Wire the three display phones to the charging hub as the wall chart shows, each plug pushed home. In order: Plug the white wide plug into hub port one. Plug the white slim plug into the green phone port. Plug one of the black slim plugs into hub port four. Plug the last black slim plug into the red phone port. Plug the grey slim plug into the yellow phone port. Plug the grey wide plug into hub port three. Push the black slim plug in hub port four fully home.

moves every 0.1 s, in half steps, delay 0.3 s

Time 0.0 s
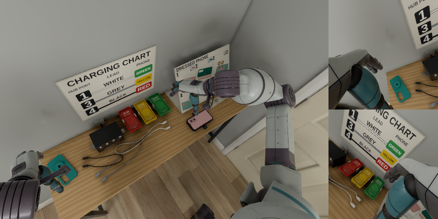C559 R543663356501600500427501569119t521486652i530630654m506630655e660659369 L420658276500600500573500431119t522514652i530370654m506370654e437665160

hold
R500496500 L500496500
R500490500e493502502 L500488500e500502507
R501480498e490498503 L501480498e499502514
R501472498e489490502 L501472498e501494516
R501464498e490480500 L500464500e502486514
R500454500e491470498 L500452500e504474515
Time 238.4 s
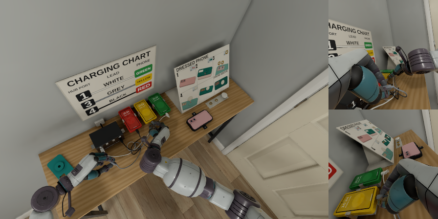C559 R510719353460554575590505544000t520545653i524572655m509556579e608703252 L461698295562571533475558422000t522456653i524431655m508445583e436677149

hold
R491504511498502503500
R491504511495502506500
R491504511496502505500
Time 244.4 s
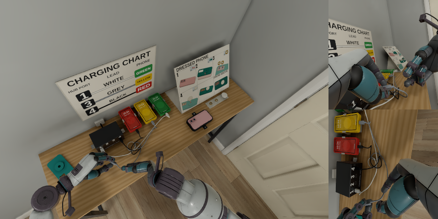C559 R483700290407535508535585539012t522535653i523581655m509554593e611714230 L461699295562571533475558422000t522456653i524431655m508445583e436677149

R460510507e471492511
R464510495e479496504
R474516485
R481516485
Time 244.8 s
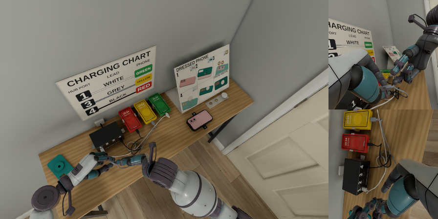C559 R475698296406535503533585542012t522535653i523581655m509554593e605712236 L461699296562571533475558422000t522456653i524431655m508445583e436677149

R489510491
R495502496
hold
R501500498
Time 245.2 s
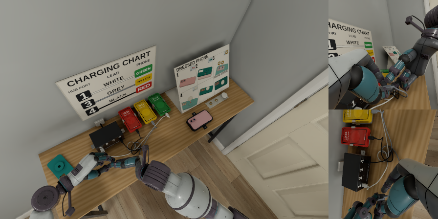C559 R470701294406535503533585542012t522535653i523581655m509554593e601711235 L461699295562571533475558422000t522456653i524431655m508445583e436677149

hold
hold
hold
R496504499
R494506498t500501500i500498500
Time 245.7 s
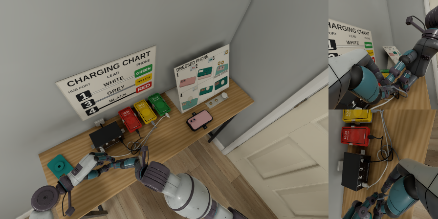C559 R470701294406535504533585542012t522535653i523581655m509554593e601712235 L461699295562571533475558422000t522456653i524431655m508445583e436677149

Rt500504500i501494500
R500502500
Rt500504500i501494500
Rt500503500i500500499
Rt500503500
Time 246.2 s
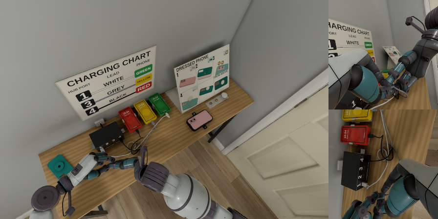C559 R469702293406535504533585542009t522537653i523579655m509554593e601712234 L461699295562571533475558422000t522456653i524431655m508445583e436677149

Rt500503501
Rt499503500i499501500
Rt499504500i499502500
Rt500502499i500501500
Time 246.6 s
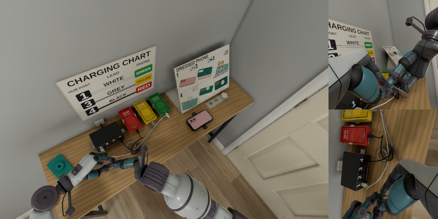C559 R469702293406535504533585542004t522541653i524576655m509554593e601712234 L461699295562571533475558422000t522456653i524431655m508445583e436677149

Rt501505498i501496499m500500499
Rt501509497i501491498m500499496
Rt501511497i501489497
Rm500500496
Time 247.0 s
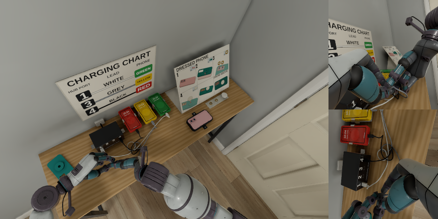C559 R469702293406535504533585542002t521544653i523578655m509554593e601712234 L461699295562571533475558422000t522456653i524431655m508445583e436677149

R500500500m500500496
Rm500500496
Rm500500496
Lt500498500i501503499
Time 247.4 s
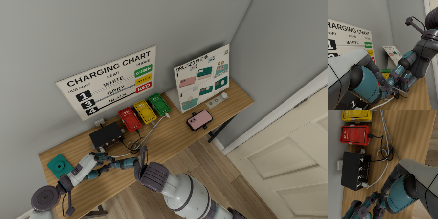C559 R469702293406535504533585542000t522545653i524577654m509553589e601712234 L461699295562571533475558422000t522456653i524431655m508445583e436677149

Rm500500496 Lt500499500i500501500
Lt500500499i500499500
Rm500500497 Lt500501500
Rm500501498 Lt500501500i500499500
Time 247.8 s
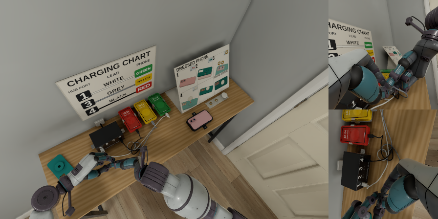C559 R469702293406535504533585542000t522545653i524577654m509554584e601712234 L461699295562571533475558422000t522456653i524431655m508445583e436677149

Lt500501500i500499500
Rm500502498 Lt500503500i499497500
Lt500505500i499493500m500500502
Lm500500503
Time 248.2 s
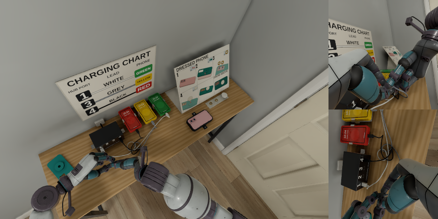C559 R469702293406535504533585542000t521545653i524577654m509554580e601712234 L461699295562571533475558422001t522458653i524429655m508445583e436677149

Lt500502500
Lm500500503
Li500499500m500500503
L497498498
L485482491m500500503e486486492
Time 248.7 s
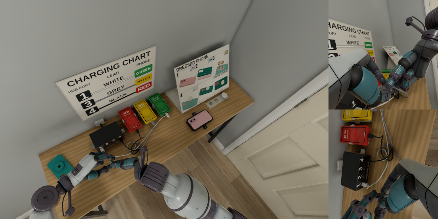C559 R469702293406535504533585542001t521545653i524577654m509556578e601712234 L461699295562571533475558422008t522463653i524423655m509445586e436677149

R499500502501500498500 L466464482m500500503e478476483
R500502507510506493500 L454454472e475472476
R500508510521512486500 L448456463m500500502e476474469
R500510513525516481500 L439458451e476474462
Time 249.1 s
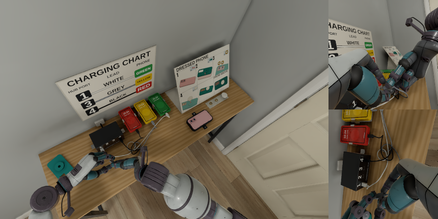C559 R469702293406535504533585542001t521545653i524577654m509556578e601712234 L461698295562571533475558422009t522463653i524422655m509445589e435676148

R498508516526518480500 L434458442m500501502e475474453
R498506516526518480500 L430458436e477472452
R499512514527518478500 L427460434e477472452
R499508517527518478500 L427458434e478468453
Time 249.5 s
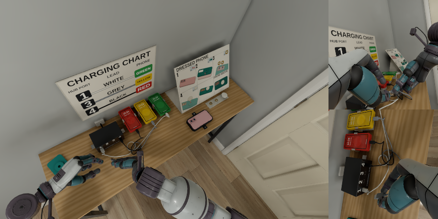C559 R469704296410542514543576549001t521545653i524577654m509556578e599711235 L449688287562571533476558422009t522463653i524422655m509445592e430670141

R498510516525518477500 L432460438
R498510516524518478500 L455474460
R498512516524518478500 L481492483
R497512518523520477500e465484513 L498500499
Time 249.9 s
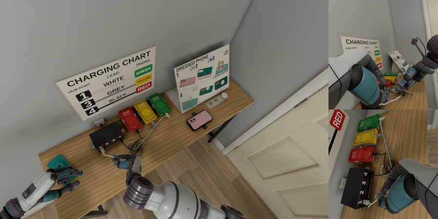C559 R470706300421551534560558555001t521545653i524577654m509556578e594709238 L434679273562571534476558422008t522463653i524422655m509446593e425664130

R495514519523520477500
R493520520523518477500
R488530519523518477500
R483536519523518477500
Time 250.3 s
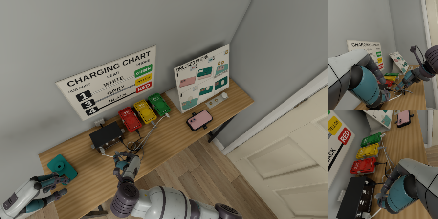C559 R470708304433555550573540555001t521545653i524577654m509556578e588707240 L428676267562571533475558422008t522463653i524422655m509446593e424661127

R481540521520518477500
R487528513513512487500
hold
R502500501500500500500
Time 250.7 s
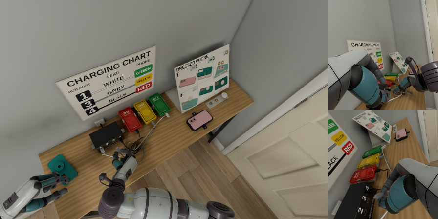C559 R469714310452554569586515548001t521545653i524577654m509556578e578703241 L428676268562571533475558422008t522463653i524422655m509446593e424661127

hold
hold
hold
R490504510501500498500t501513496i502488496e490490510
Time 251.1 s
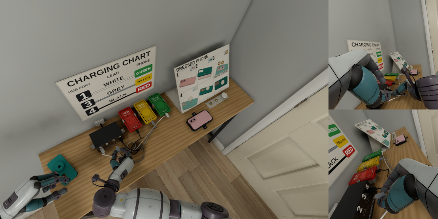C559 R467718312459553574589507544001t521545653i524577654m509556578e574702240 L428676268562571533475558422008t522463653i524422655m509446593e424661127

R483508519504502495500i502487496e476484512
R479508524505504496500e468482508
R480510520504504495500
R486504512
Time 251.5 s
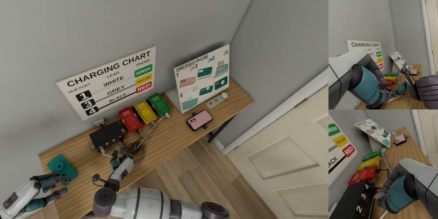C559 R467718312459553574589506545000t521545653i524576654m509556578e573701241 L428676268562571533475558422008t522463653i524422655m509446593e424661127

R495502504
hold
hold
L500500500
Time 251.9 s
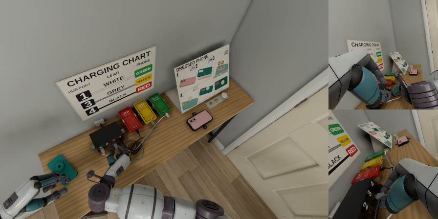C559 R463719317463552577591502542000t521545653i524576654m509556578e567698242 L428676268562571533475558422008t522463653i524422655m509446593e424661127

hold
R498498503497498508500
R498498506493498512500
R500498507495498509500
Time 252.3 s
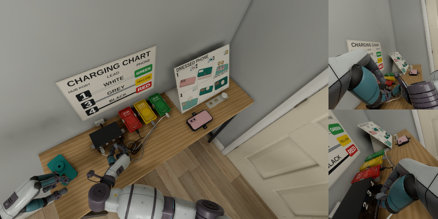C559 R463720317463552577591502542000t521545653i524576654m509556578e567698242 L428676268562571533475558422008t522463653i524422655m509446593e424661127

R498500506
R495502506
R492500507
hold
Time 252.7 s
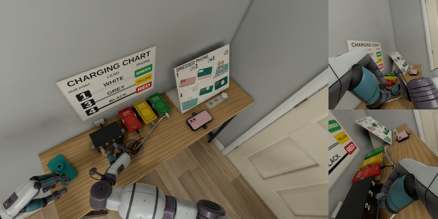C559 R462719318459552575590509543000t521545653i524576654m509556578e568698242 L428676268562571533475558422008t522463653i524422655m509446593e424661127

Rt504513496
hold
hold
R499502502
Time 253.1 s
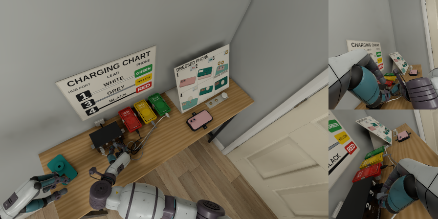C559 R462719318459552575590509543000t520546652i524577654m509556578e568698242 L428676267562571533475558422008t522463653i524422655m509446593e424661127

R503502500
R503502500
R504502501
hold
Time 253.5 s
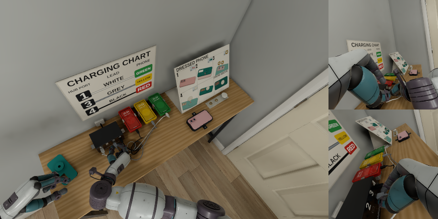C559 R462719318459552575590509543000t521546652i524577654m509556578e568698242 L428676268562571533475558422008t522463653i524422655m509446593e424661127

hold
hold
hold
hold
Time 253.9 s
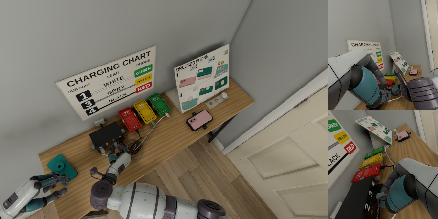C559 R463720318459552575590509544000t522546653i524577654m509556578e569699242 L428676268562571533475558422008t522463653i524422655m509446593e424661127

R498502499
R497502500
R498502503
R498500506
R497500508
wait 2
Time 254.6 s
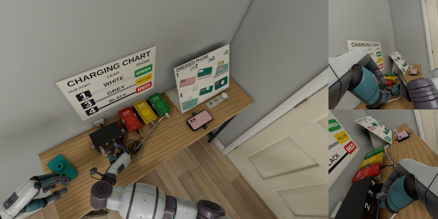C559 R462720318459552575590509543000t522546653i524577654m509556578e568698242 L428676268562571533475558422008t522463653i524422655m509446593e424661127

hold
R496500505
R497500508500498500500
R495500509
R494502511
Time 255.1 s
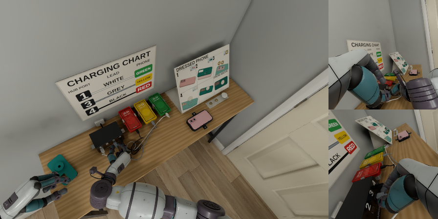C559 R462720319459552575590509543000t522546653i524577654m509556578e568698242 L428676268562571533475558422008t522463653i524422655m509446593e424661127

hold
R494502508
hold
hold
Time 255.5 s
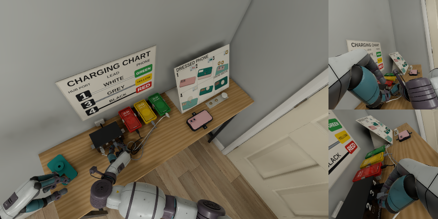C559 R462720319458552574589509544000t521546652i524577654m509556578e568698242 L428676267562571533475558422008t522463653i524422655m509446593e424661127

R495500509
R494500511500498500500
R493500512
R492502514
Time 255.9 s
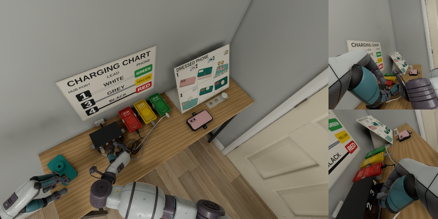C559 R462720320458552574589509544000t521546652i524577654m509556578e568698242 L428676267562571533475558422008t522463653i524422655m509446593e424661127

hold
hold
hold
hold
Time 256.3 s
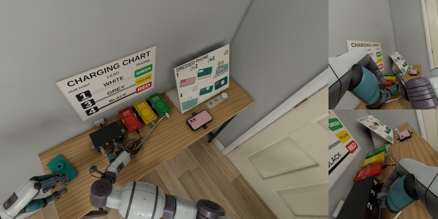C559 R462720320458552574589509545000t520547652i524577654m509556578e568698242 L428676267562571533475558422008t522463653i524422655m509446593e424661127

R498500506500496503500t503514495i502484495
R500500507500494503500t504515495i503483495
R500500507502494501500
R500500507502494501500
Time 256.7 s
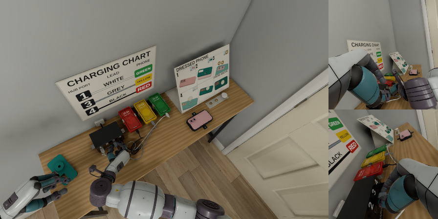C559 R461720321458552574589509545000t521546652i524577654m509556578e567697242 L428676268562571533475558422008t522463653i524422655m509446593e424661127

R495502509t503516495
R493502512
Re500492513
hold
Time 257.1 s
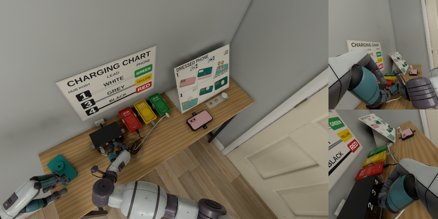C559 R461720321455551573587509548000t521546653i524576654m509556578e570698243 L428676267562571533475558422008t522463653i524422655m509446593e424661127

hold
R495502514501494498500
R495502514502490497500
hold
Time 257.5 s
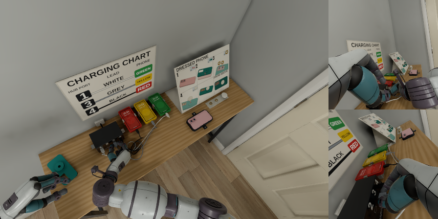C559 R461720321455551573587509548000t521546653i524576654m509556578e570698244 L428676267562571533475558422008t522463653i524422655m509446593e424661127

R493502515
hold
hold
Rt503517493i503483494
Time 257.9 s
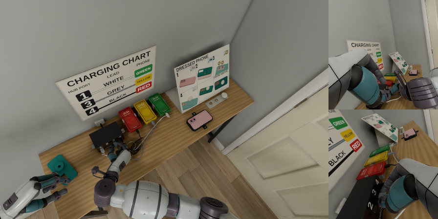C559 R461720321453551572586507551000t521546653i524576654m509556578e572698245 L428676267562571533475558422008t522463653i524422655m509446593e424661127

R493504515t503518493i503482494
hold
R491504515
hold
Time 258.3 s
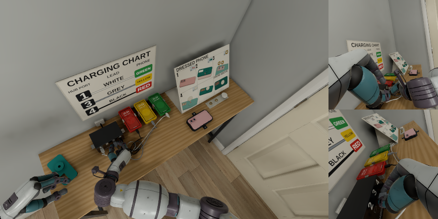C559 R461720321453551572586507551000t520546652i524576654m509556578e572698245 L428676267562571533475558422008t522463653i524422655m509446593e424661127

hold
hold
hold
R493502510500502500500
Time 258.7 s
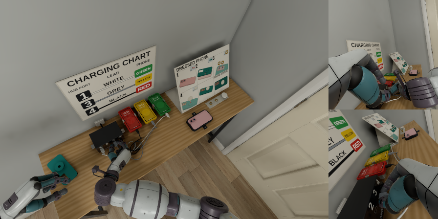C559 R461720322453551572586507551000t519547652i524576654m509556578e571698245 L428676267562571533475558422008t522463653i524422655m509446593e424661127

R491502508500506500500
hold
hold
R495504506
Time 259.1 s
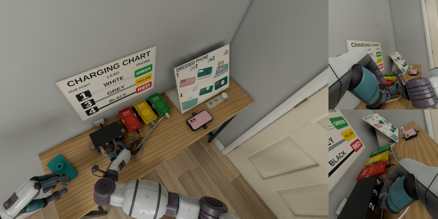C559 R461720322454551573586507550000t519547652i524576654m509556578e571698245 L428676267562571533475558422008t522463653i524422655m509446593e424661127

R499504502
hold
hold
hold
hold
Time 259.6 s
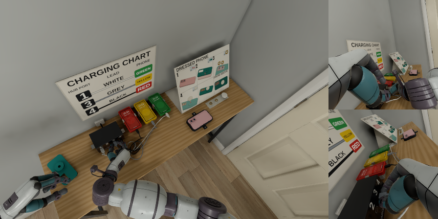C559 R461720322455551573587507549000t520547652i524577654m509556578e570697244 L428676268562571533475558422008t522463653i524422655m509446593e424661127

R500500503t501509497i501490497
R502500501t500501500i500499500
Rt500499500i500501500
R502502501i500501500
hold
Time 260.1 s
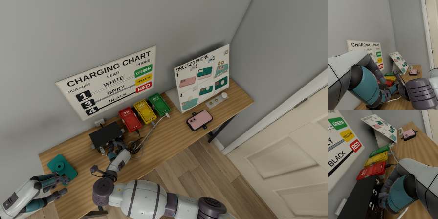C559 R461720322455551573587507549000t520547652i524577654m509556578e570698244 L428676268562571533475558422008t522463653i524422655m509446593e424661127

R503498500
R506484495
R511466486
R524450466t501502499
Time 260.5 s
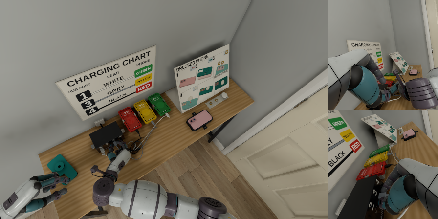C559 R461720322455551573587507549002t520544652i524578654m509556578e570698244 L428676268562571533475558422008t522463653i524422655m509446593e424661127

R535448451t501499500m500499503e531514499
R525468464t501495501m500498508
R509488489m500499508
Rt501496501i500499500m500500504
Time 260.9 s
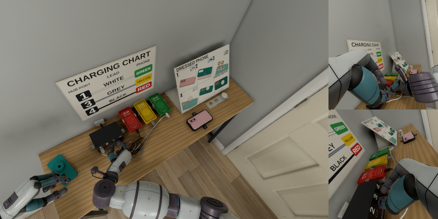C559 R464714318455551573587507549002t520545652i524578654m509556578e573699244 L428676268562571533475558422008t522463653i524422655m509446593e424661127

Rm500500503
Rt501498500m500500503
Rt500499500
R500498497t500499500m500500503
